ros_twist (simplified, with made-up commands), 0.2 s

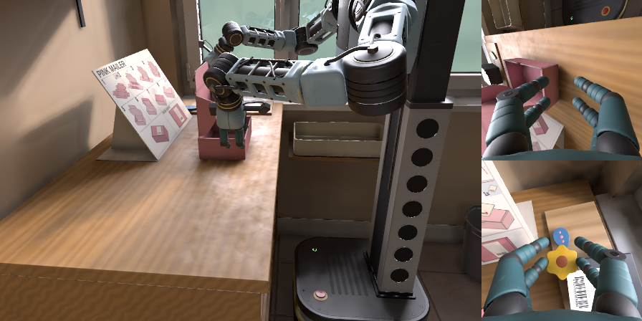R 590 -341 875, 60 -15 -79, -25 -97 0, 36, tips 19 -26 131, 19 26 131, -19 31 132, -19 -31 132. L 396 206 851, -1 -58 -82, 2 82 -58, 36, tips 19 26 131, 19 -26 131, -19 -26 131, -19 25 131. Base. Camera 284 1083 1181, 10 -90 -41, -99 -10 -3

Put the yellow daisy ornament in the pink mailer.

right_twist: {linear: {x: -0.179, y: 0.158, z: 0.009}, angular: {x: -0.02, y: -0.04, z: 0.21}}
right_gripper: {position: 0.036}
right_thumb: {thumb_x: 0.000, thumb_y: 0.000, thumb_z: 0.000}
right_index: {index_x: 0.000, index_y: 0.000, index_z: 0.000}
right_middle: {middle_x: 0.000, middle_y: -0.010, middle_z: -0.005}
right_ring: {ring_x: 0.000, ring_y: 0.006, ring_z: 0.000}
left_twist: {linear: {x: 0.000, y: 0.000, z: 0.000}, angular: {x: 0.00, y: 0.00, z: 0.00}}
left_gripper: {position: 0.036}
left_thumb: {thumb_x: 0.000, thumb_y: 0.000, thumb_z: 0.000}
left_index: {index_x: 0.000, index_y: 0.000, index_z: 0.000}
left_middle: {middle_x: 0.000, middle_y: 0.000, middle_z: 0.000}
left_ring: {ring_x: 0.000, ring_y: 0.000, ring_z: 0.000}
cmd_vel: {linear: {x: 0.000, y: 0.000}, angular: {z: 0.00}}
